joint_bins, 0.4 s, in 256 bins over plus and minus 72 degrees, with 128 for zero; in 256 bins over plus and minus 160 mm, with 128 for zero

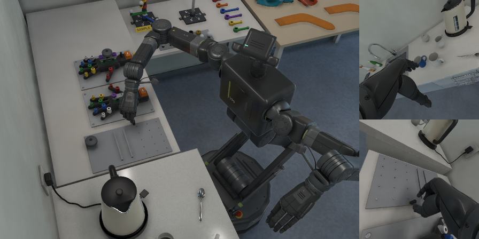R joints 81 73 -77 111 93 -53 -12, 462 -273 907, 2 2 -100, 69 72 3, 11, tips 15 28 124, 15 66 125, 6 43 74, -10 41 66, -21 39 59. L joints 33 105 11 95 105 -91 8, 352 503 1199, 0 0 -100, -100 0 0, 96, tips 15 12 123, 21 -106 124, 4 -106 125, -13 -107 122, -28 -104 102. Torso joints 241. Base. Camera 914 705 2250, -37 -50 -78, -83 55 4

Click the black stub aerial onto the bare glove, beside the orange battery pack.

124 127 126 127 125 133 127 31 128 128 128 128 128 128 128 128 128 128 128 128 128 128 128 128 128 128 128 128 128 128 255 128 128 128 128 128 128 128 128 128 128 128 128 128 128 128 128 128 128 128
